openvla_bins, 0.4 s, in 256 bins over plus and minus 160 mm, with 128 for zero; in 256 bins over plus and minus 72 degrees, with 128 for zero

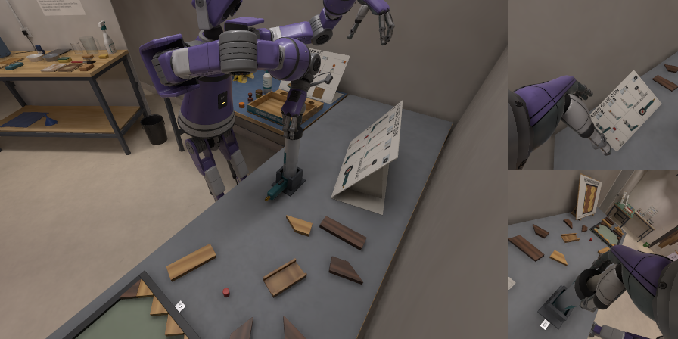R 142 -139 832, 3 74 67, -51 59 -63, 59, tips 15 10 124, 24 83 125, 6 84 125, -10 43 56. L 385 -449 798, 3 74 67, -74 -44 52, 96, tips 15 12 123, 21 -106 124, 4 -106 125, -13 -107 122. Base. Camera 1546, -3 -74 -67

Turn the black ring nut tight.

128 129 128 130 187 181 118 128 125 128 128 130 128 128 128 128 128 128 128 128 128 128 128 128 128 255 128 128 128 128 128 128 128 128 128 128 128 128 128 128 128
